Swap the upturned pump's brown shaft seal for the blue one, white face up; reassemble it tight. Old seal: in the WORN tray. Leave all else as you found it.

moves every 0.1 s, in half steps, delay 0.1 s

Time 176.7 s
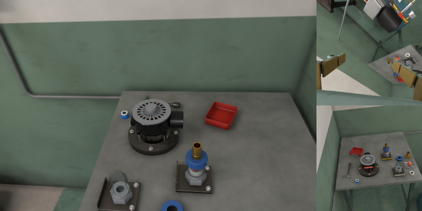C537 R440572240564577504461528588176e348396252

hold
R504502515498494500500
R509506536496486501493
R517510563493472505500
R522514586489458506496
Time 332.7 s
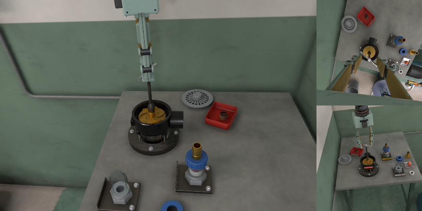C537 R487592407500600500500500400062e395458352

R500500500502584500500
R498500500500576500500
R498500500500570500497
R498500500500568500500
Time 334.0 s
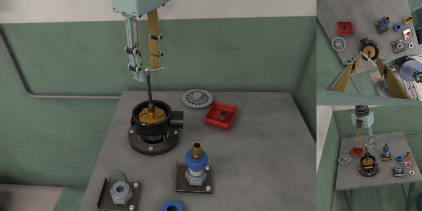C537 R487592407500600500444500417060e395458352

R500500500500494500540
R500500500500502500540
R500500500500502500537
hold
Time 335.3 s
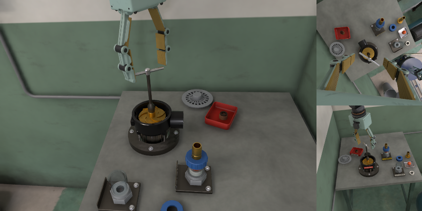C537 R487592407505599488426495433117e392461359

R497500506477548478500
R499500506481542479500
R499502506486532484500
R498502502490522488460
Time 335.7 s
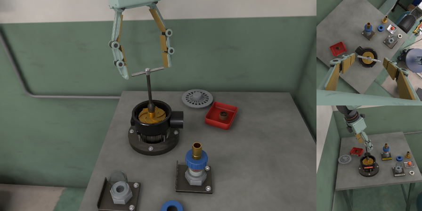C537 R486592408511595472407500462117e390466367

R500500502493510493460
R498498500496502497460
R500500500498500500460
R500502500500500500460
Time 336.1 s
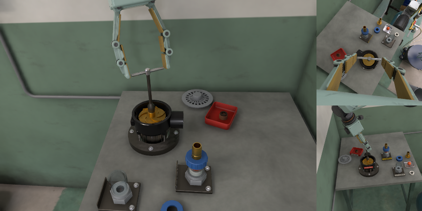C537 R486592409513594468405503469096e389467369

R500502500500500500490
R500502500500500500490
R500502500500500500490
hold
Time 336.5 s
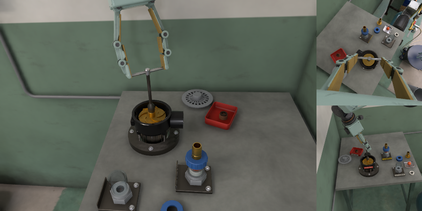C537 R486592409513594468405502469095e389467369

hold
hold
hold
R500490500
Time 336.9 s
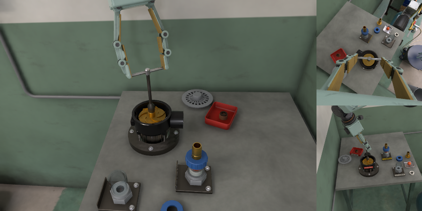C537 R486592409513594468405503469095e389467369

R502476500500498500500
R506462511500490500500
R514462526500480500500
R527474550500462498500
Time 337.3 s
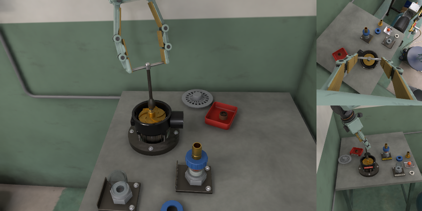C537 R488586411515594469408502462095e388465369

R540488570499446494500
R547500582497434492500
R548504588495432489500
R548508588494432489500
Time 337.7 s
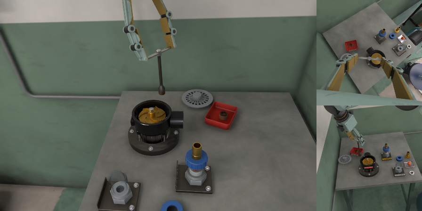C537 R496585426529593476431502427095e386470374

R550516588494432487500
R545542581494438487500
R537572568494448487500
R526598546495464489500
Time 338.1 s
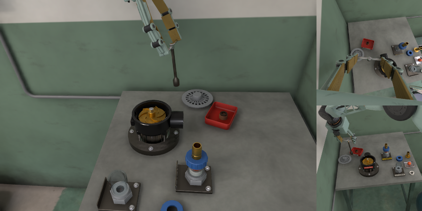C537 R504591441541590484464500407095e386476379

R513610522499480494500
R505606509
R500594502
R498572500
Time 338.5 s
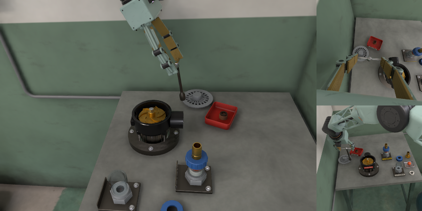C537 R507612446546588488476500403095e388488383

R494550499
R473532506503500508500
R452524511504500515500
R435528515505500521500
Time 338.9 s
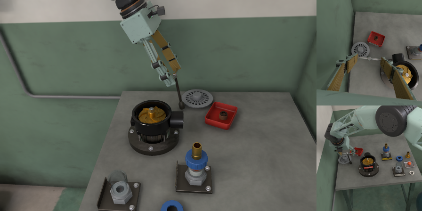C537 R504621446544589489476500403095e389493384

R431536516504500525500
R431546516506500527500
R437552515506500527500
R444558512508500527500
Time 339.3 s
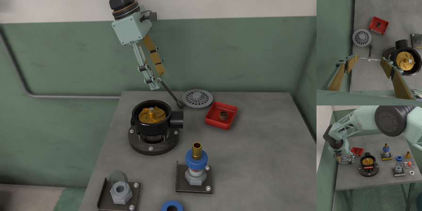C537 R489629450530595493476500403095e388492386

R450562511508500527500
R458568508506500527500
R464570509506500527500
R473574506506500525500
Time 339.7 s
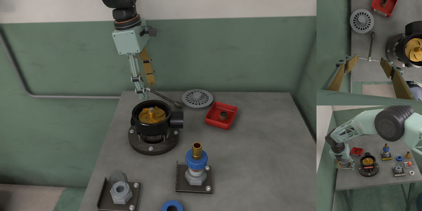C537 R481640452515599496476499403095e390499386

R481570503507500523500
R492558503508500517500
R496542501505500511515
R498522502503500505500
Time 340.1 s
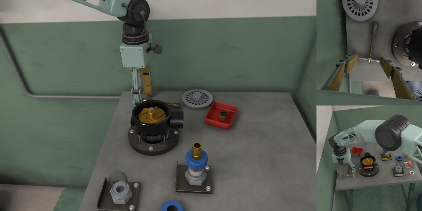C537 R477653453501600499476499403097e396517384

hold
hold
hold
hold
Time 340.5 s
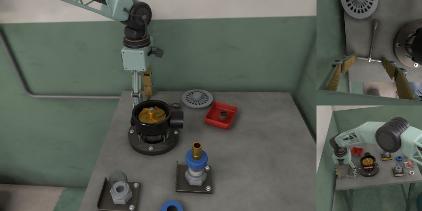C537 R477654453500600500477500403110e396518384

R500482500500498500500
R502460500500492500500
R514440500503474496500
R533440499505458491489
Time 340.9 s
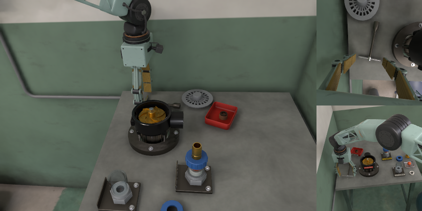C537 R477649453501600500481500402110e396515384

R561450499509450483500
R583462498511448477480
R597480498514454472500
R605490499515458468490
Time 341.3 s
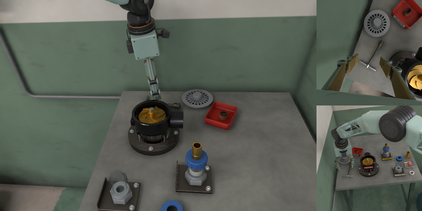C537 R493639453514599510521507403089e398505378

R607496499513462464500
R607500501512466461493
R597500500510470461500
R587500498507474465497
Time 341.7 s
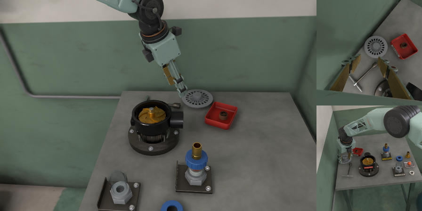C537 R512639453529593522544507411073e402505374

R567500500504480472500
R546500501503486478500
R522500501
R508502499
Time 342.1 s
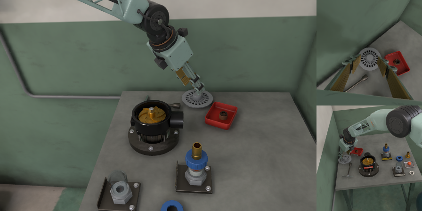C537 R524639453541587529557500418070e405508370

hold
hold
R511516506500500498490
R520530513500500498484
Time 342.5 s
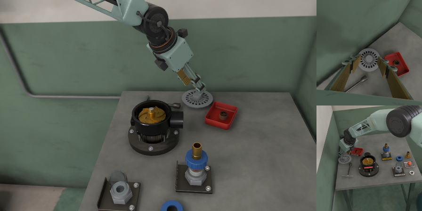C537 R526639453542586529557500418070e405509370

R524544514
R519540511
R511534506
R506532503
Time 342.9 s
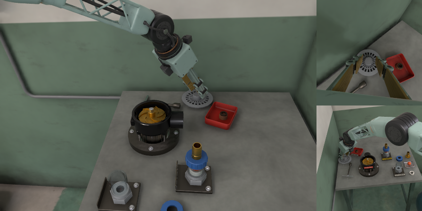C537 R529648455542586528557500418054e407522371

R502520500
R500508500
hold
R500498500500500500460
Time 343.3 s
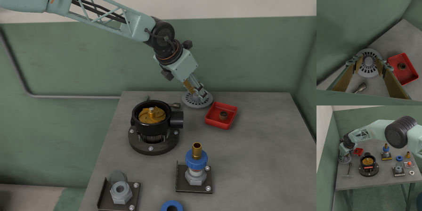C537 R530650455543586529557500418054e407524371

R500500500500500500460
R500500500500500500460
R500500500500500500460
R500500500500500500490
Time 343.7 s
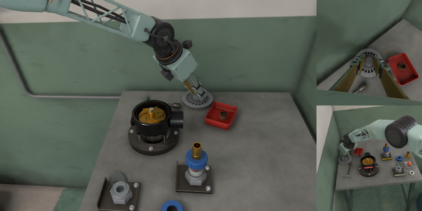C537 R530650455543586529557500418035e407524371

R500500500500500500490
R500500500500500500490
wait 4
R500480500
R500456500
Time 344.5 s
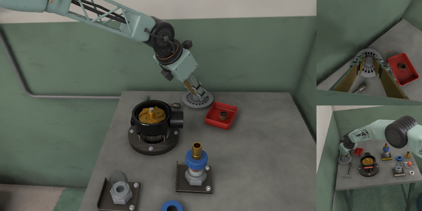C537 R530650455543586529557500418034e407524371

R500426500
R498412500
R497400495
R490396488
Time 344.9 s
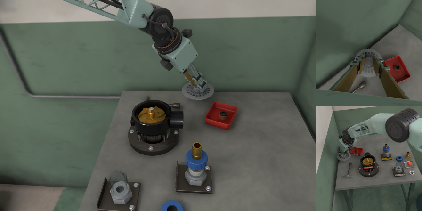C537 R530638455543585529557500418034e406513370

R474406470500502502500
R456424451
R443446433
R434472424497502504500
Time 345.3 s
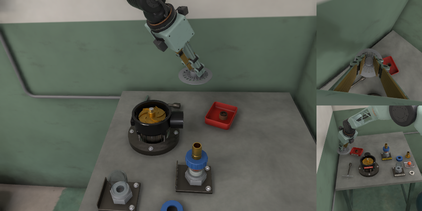C537 R525618450544585530556500417034e402489367

R431492421
R427498419497504506500
R427500419
R427504419495504505500
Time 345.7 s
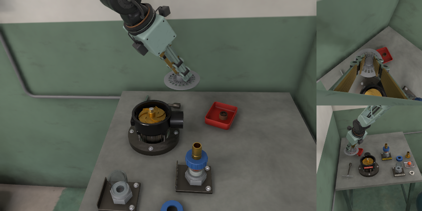C537 R509614432545584530554500416034e395463357

R429504417495504505500
R431504419
R436506426497502506500
R443512435497504506500
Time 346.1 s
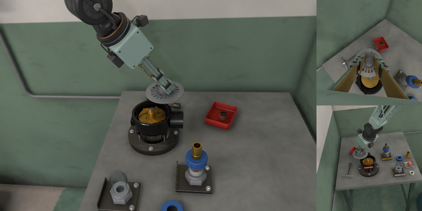C537 R494614415545584528553500415034e391451351

R460518454
R478524471
R492518487
R499508494
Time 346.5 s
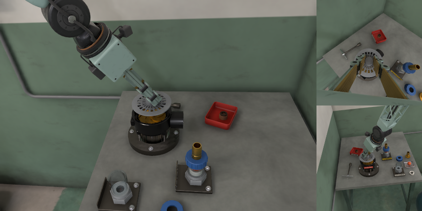C537 R486618407544585527551500414034e390449349

hold
hold
hold
hold
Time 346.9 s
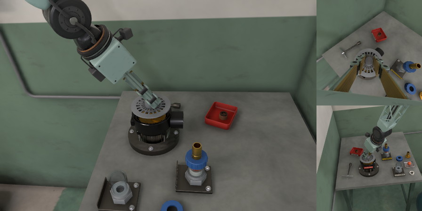C537 R487618406544586526551500414034e391449349

R497510504
R500520498
R502524498
R497522504
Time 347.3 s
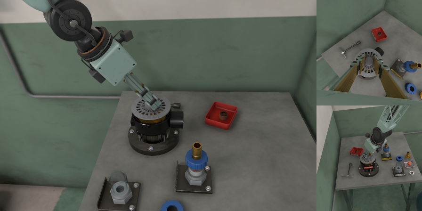C537 R487621406544586526551500414034e392451350

R500520500
R500520498
R498520502
R500526500
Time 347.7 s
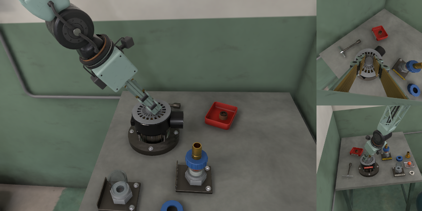C537 R486624406544586527551500414034e393453350

R500534500
R500540500
R500542500
hold
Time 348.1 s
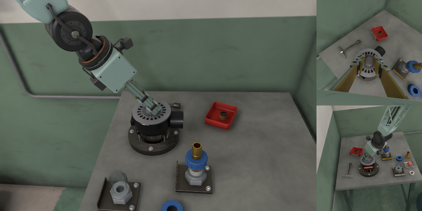C537 R486624406545585528552500414035e393454351

hold
R500524498
R500512500
R500502500
